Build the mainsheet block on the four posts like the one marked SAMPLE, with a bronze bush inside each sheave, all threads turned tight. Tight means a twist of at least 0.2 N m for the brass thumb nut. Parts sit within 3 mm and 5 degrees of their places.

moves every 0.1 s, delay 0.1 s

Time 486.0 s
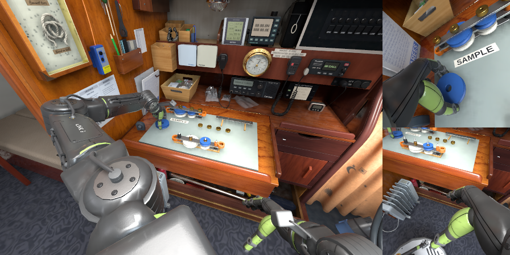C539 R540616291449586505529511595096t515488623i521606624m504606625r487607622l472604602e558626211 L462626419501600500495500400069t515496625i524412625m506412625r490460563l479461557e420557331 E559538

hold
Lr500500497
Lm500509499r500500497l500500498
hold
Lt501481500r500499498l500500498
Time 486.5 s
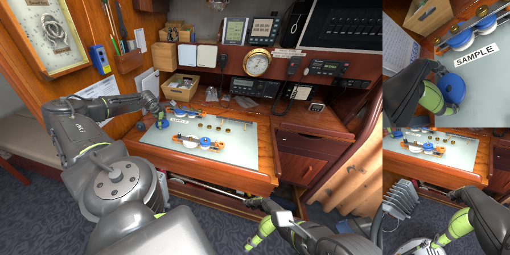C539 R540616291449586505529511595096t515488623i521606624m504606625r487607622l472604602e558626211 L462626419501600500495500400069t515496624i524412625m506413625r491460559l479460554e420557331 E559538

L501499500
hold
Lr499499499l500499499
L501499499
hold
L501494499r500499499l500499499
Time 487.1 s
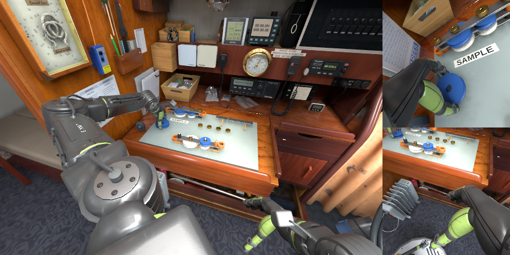C539 R540616292449586505529511595096t515488623i521606624m504606625r487607622l472604602e558626211 L462626419501600500495500400069t515496624i524412625m506413625r490459557l479459552e420557331 E559538

L501484499
L506474495500501501500
L514466487500503501500
L523466478500504500500
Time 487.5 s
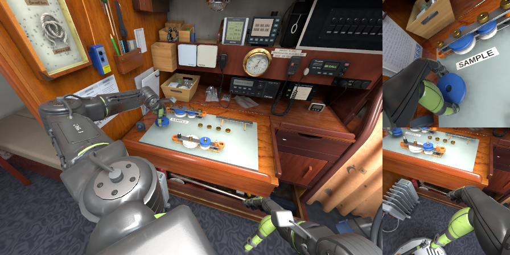C539 R540616291449586505529511595096t515488623i521606624m504606625r487607622l472604602e558626211 L464619417500600500494500400069t515496624i524412625m506413625r490458556l478458551e419557329 E559538

L532473470500505500500e495501494
L538481466500506500500e497504496
L539487465500507500500
L540492464500507500500
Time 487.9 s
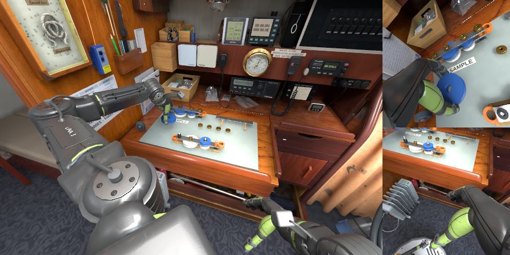C539 R540616292449586506529511595096t515488623i521606624m504606625r487607622l472604602e558626211 L477609405500600501486501401069t515496624i524412625m506413625r490458556l478458551e417557328 E559538

L541496463499507500500
L539499465499507500500
L536501468500506500500
L530505473500506500500
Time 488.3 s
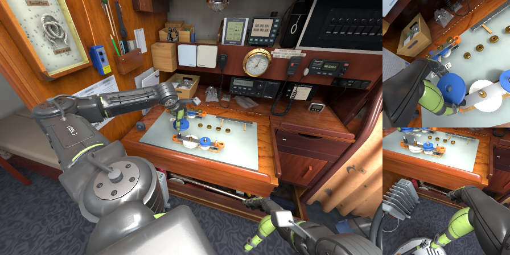C539 R540616292449586505529511595096t515488623i521606624m504606625r487607622l472604602e558626211 L493608390500600501476501403069t515496624i524412625m506413625r490458556l478458551e420556331 E559538

L521510481499505500500e507503505
L512513489499504500500
L505516495
L501513498
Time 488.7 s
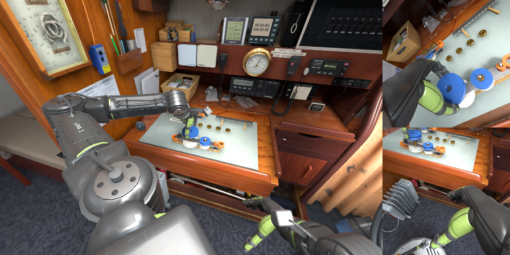C539 R540616292449586505529511595096t515488623i521606624m504606625r487607622l472604602e558626211 L501612383500600500469500405069t515496624i524412625m506413625r490458556l478458551e422556333 E559538

L500506499500500499500
hold
hold
hold
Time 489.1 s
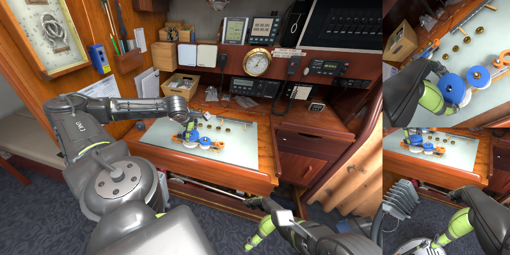C539 R540615292449586506529511595096t515488623i521606624m504606625r487607622l472604602e558626211 L501615383501600500469500405069t515496624i524412625m506413625r490458556l478458551e422556333 E559538

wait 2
L500500500
L500502500
L500504499
L501504499
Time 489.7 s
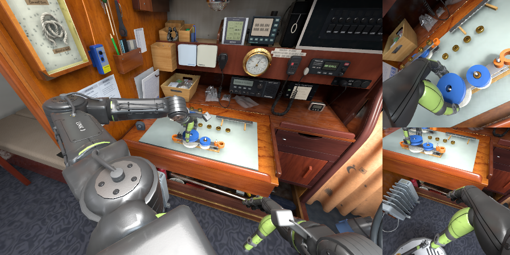C539 R540616292449586506529511595096t515488623i521606624m504606625r487607622l472604602e558626211 L501616383501600500469500405069t515496624i524412625m506413625r490458556l478458551e422556333 E559538

L501505499
L501499500
L500499499
hold
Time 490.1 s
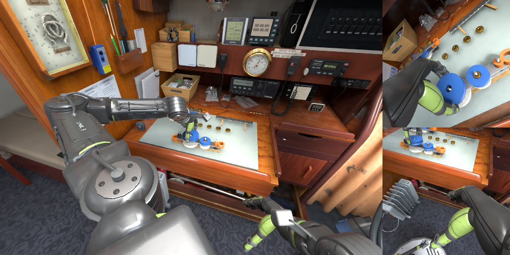C539 R540616292449586505529511595096t515488623i521606624m504606625r487607622l472604602e558626211 L501616383501600500469500405069t514497624i524413625m506413625r490458556l478458551e422556333 E559538

hold
hold
hold
L501498500
L501496500
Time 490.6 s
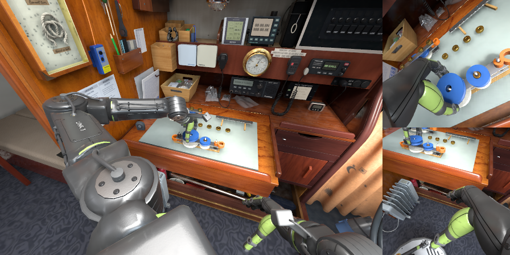C539 R540616292449586505529511595096t515488623i521606624m504606625r487607622l472604602e558626211 L501616383501600500469500405069t514496624i524413625m506413625r490458556l478458551e422556333 E559538

hold
L501497499
hold
hold
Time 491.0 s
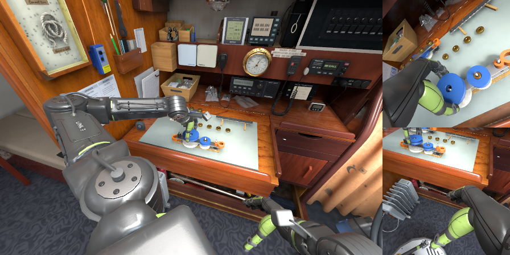C539 R540616292449586505529511595096t515488623i521606624m504606625r487607622l472604602e558626211 L501615383501600500469500405069t515496624i524413625m506413625r490458556l478458551e422556333 E559538

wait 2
L501499499
L501501499
L500503498
L500504499
L500505499
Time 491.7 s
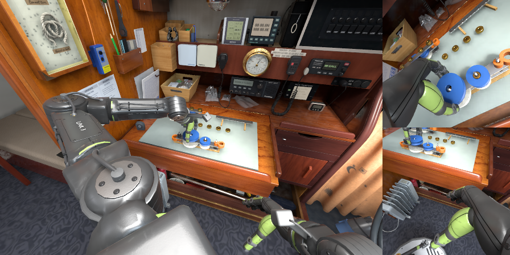C539 R540616292449586506529511595096t515488623i521606624m504606625r487607622l472604602e558626211 L501616383501600500469500405069t514497624i524413625m506413625r490458556l478458551e422556333 E559538

L500507499
L500499499
hold
L501499500
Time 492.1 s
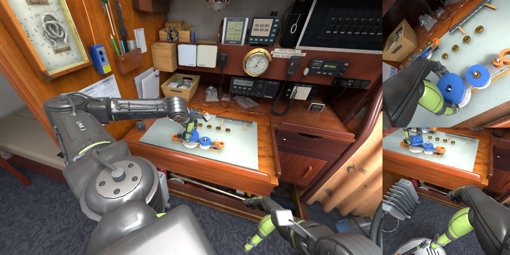C539 R540616292449586505529511595096t515488623i521606624m504606625r487607622l472604602e558626211 L501616383501600500469500405069t514497624i524413625m506413625r490458556l478458551e422556333 E559538

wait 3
L500499499
L500500499
hold
hold
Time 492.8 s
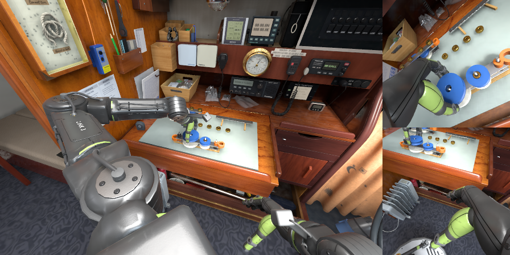C539 R540616292449586506529511595096t515488623i521606624m504606625r487607622l472604602e558626211 L501616383501600500469500405069t514497624i524413625m506413625r490458556l478458551e422556333 E559538

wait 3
L500499500
L500498500
L502497499
hold
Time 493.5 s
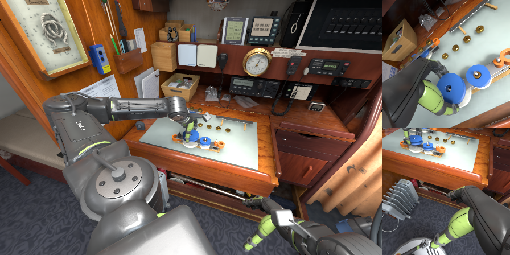C539 R540616292449586505529511595096t515488623i521606624m504606625r487607622l472604602e558626211 L501616383500600500469500405069t515497624i524413625m506413625r490458556l478458551e422556333 E559538

L502499499
L501500499
L500501499
L500501499
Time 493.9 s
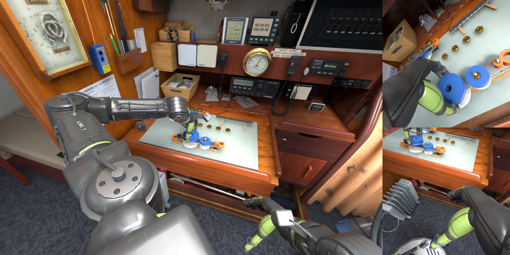C539 R540615292449586506529511595096t515488623i521606624m504606625r487607622l472604602e558626211 L502616383501600500469500405069t515497624i524413625m506413625r490458556l478458551e422556333 E559538

L500501499
hold
L499500499
L499499498
L499499497
L499498499
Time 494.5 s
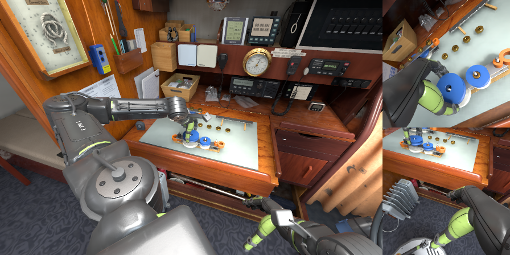C539 R540616292449586505529511595096t515488623i521606624m504606625r487607622l472604602e558626211 L501616383500600500469500405069t515497624i524413625m506413625r490458556l478458551e422556333 E559538

hold
hold
L501500499
hold
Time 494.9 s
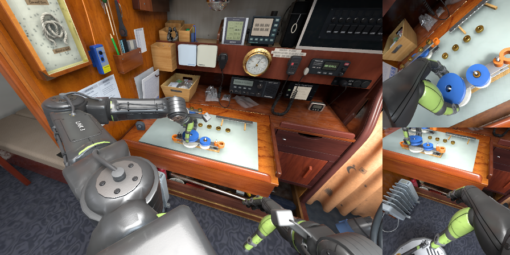C539 R540615292449586505529511595096t515488623i521606624m504606625r487607622l472604602e558626211 L501616383501600500469500405069t515497624i524413625m506413625r490458556l478458551e421555333 E559538

L501501499
hold
L500501499
L500501499
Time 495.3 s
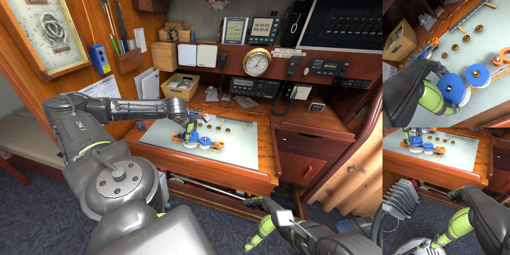C539 R540616292449586505529511595096t515488623i521606624m504606625r487607622l472604602e558626211 L501617382501600500469500405069t515497624i524413625m506413625r490458556l478458551e422555333 E559538

L500501499
hold
L501500499
L501501499
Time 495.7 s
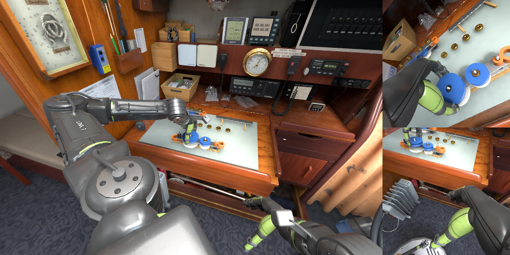C539 R540616292449586505529511595096t515488623i521606624m504606625r487607622l472604602e558626211 L501618382500600500469500405069t515497624i524413625m506413625r490458556l478458551e422555333 E559538

L501501499
L500501500
Lt500481499i500510500m500508500r500499499
L501500499
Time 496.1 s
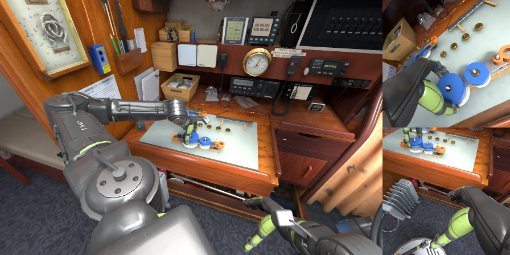C539 R540616292449586505529511595096t515488623i521606624m504606625r487607622l472604602e558626211 L501619383500600500469500405069t515497624i524413625m506413625r490458556l478458551e422555333 E559538

L501501499
hold
L500500499
L500501499
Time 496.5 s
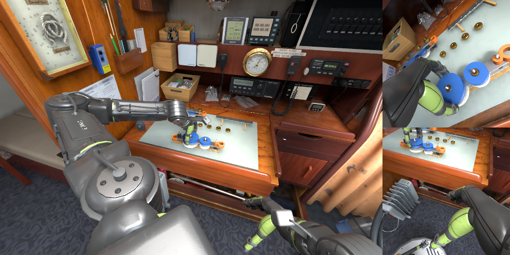C539 R540616292449586505529511595096t515488623i521606624m504606625r487607622l472604602e558626211 L501619383501600500469500405069t514496624i524413625m506412626r490457556l478458551e422555333 E559538

hold
L501501499
hold
L500502499t502482500
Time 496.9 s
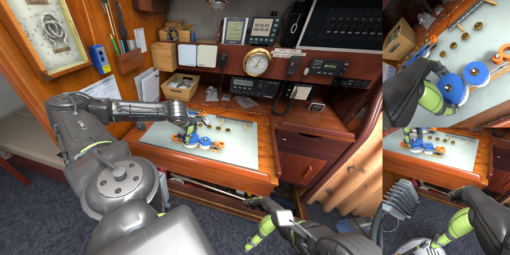C539 R540616292449586506529511595096t515488623i521606624m504606625r487607622l472604602e558626211 L501620383501600500469501405069t513496624i524413625m506412626r490457556l478458551e422555334 E559538

L500502499501500501500
L500501499
hold
L500501499500499500500
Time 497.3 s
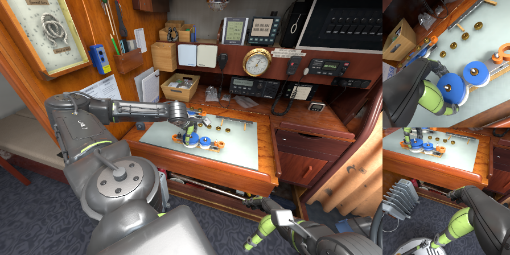C539 R540616292449586505529511595096t515488623i521606624m504606625r487607622l472604602e558626212 L501620383500600501469501405069t514496624i524413625m506413626r490457556l478458551e422555334 E559538

L500501499501499500500
hold
L500500499500500500500t503481500
hold
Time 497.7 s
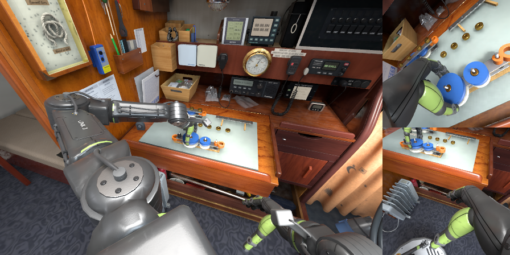C539 R540616292449586505529511595096t515488623i521606624m504606625r487607622l472604602e558626212 L501620383500600502470502405069t514496624i524413625m506413626r490457556l478458551e422555333 E559538

hold
L501499499
hold
hold
hold
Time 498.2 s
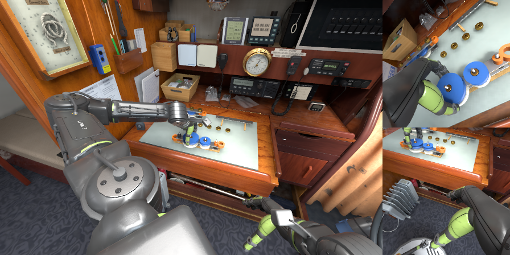C539 R540616292449586505529511595096t515488623i521606624m504606625r487607622l472604602e558626211 L501620383500600502470502405070t516497624i524412625m506412626r490457556l478458551e422555333 E559538

hold
Lt500490500i499506500m500504500
Lt500499500i500501500m500501500
Lt500502500i500498500m500498500
Lt500504500i500496500m500496500
Lt500506500i500492500m500491500r500501502l500501501
Lm500493500r500501504l500502504
Lt500501500r500502507l501503504
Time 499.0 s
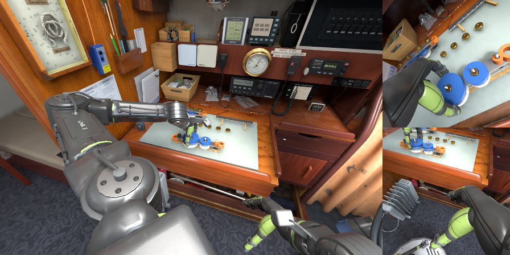C539 R540616292449586505529511595096t515488623i521606624m504606625r487607622l472604602e558626211 L501620382500600502470502405084t515504624i524405625m506405626r490458557l478459552e422555333 E559538

Ll501501505
Li499500500r500501503
Lr500500502l500500503
L500494500r500500502
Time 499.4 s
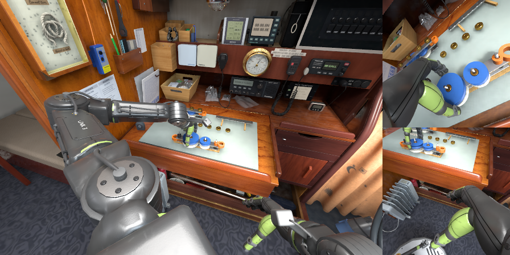C539 R540616292449586505529511595096t515488623i521606624m504606625r487607622l472604602e558626211 L501620383500600502470502405083t516502624i524404625m506404626r490460563l479461557e422555333 E559538

L500485499l500500502
L505478502r500500502
L516474509
L528476518t499489500i500511500m500510500
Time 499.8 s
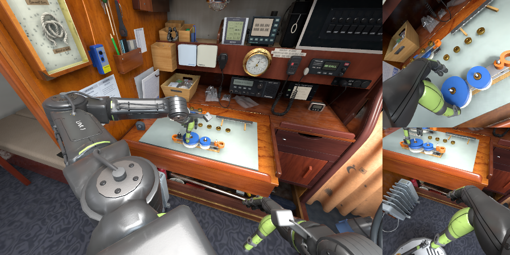C539 R540615292449586506529511595096t515488623i521606624m504606625r487607622l472604602e558626211 L504612384501600502470502405083t516502624i523404625m506404626r490460565l478461559e424555335 E559538

L537485526t499488500i500512500m500511500
L543494530t500488500i500511500m500511500
L545498531500500500500t500489500i500512500m500512500
L544499530500500500500t500490500i500512500m500512500
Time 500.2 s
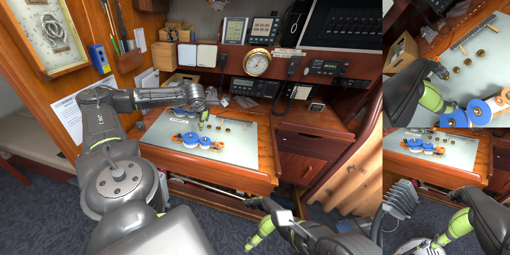C539 R540616292449586505529511595096t515488623i521606624m504606625r487607622l472604602e558626211 L521608397500600501470501405056t515489625i523418626m506417626r490460566l478461559e440556347 E559538

L544500530t500490500i500511500m500512499
L544502530t500492500i500505500m500506499
L544504530t500498500i500503500m500504500e550500515
L543506530500500500500i500501500m501500500
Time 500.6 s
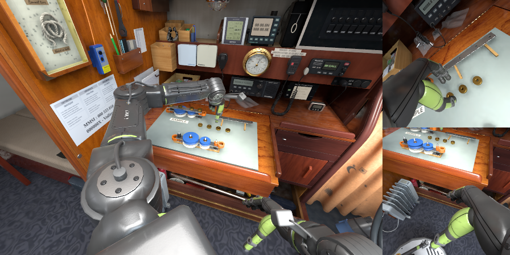C539 R540616292449586505529511595096t515488623i521606624m504606625r487607622l472604602e557626211 L540610410500600501470501405036t515479625i523428625m506428625r490459566l478461559e461557354 E559538

L543507530t500497499i500504499m500503499
L540512528t500498500i500501500m500501500
L537516527t500494499i500502499m500503499
L530519521t500499500i500499500m500499500
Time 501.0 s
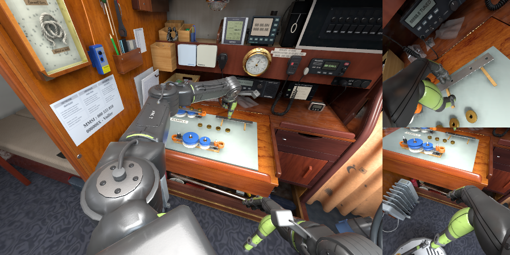C539 R540616291449586505529511595096t515488623i521606624m504606625r487607622l472604602e557626211 L557615422500600499469499405031t515477624i523430625m506430625r490459566l478461559e486560356 E559538

L518519513i500499500m500499500
L507514506501500499500t500502501
L500506502
Lt500501500
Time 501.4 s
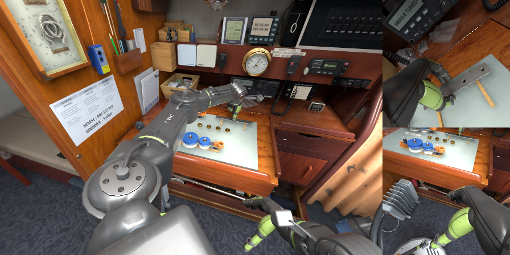C539 R539616291449586505529511595096t515488623i521606624m504606625r487607622l472604602e557626211 L562621426500600500469500405033t515477625i523430625m506429625r490459566l478461559e495563354 E559538

hold
hold
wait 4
L499501499
L499505499
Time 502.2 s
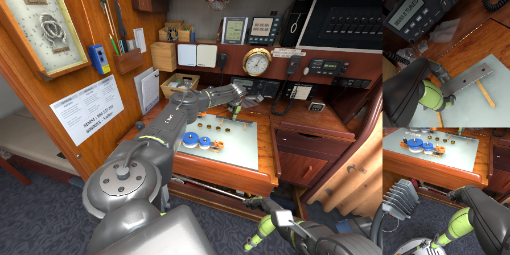C539 R539616291449586505529511595096t515488623i521606624m504606625r487607622l472604602e557626211 L562621426501600500469500405033t515477624i523430625m506429625r490459566l478461559e495564354 E559538

L499509499
L499509499
L500505498
L500500498
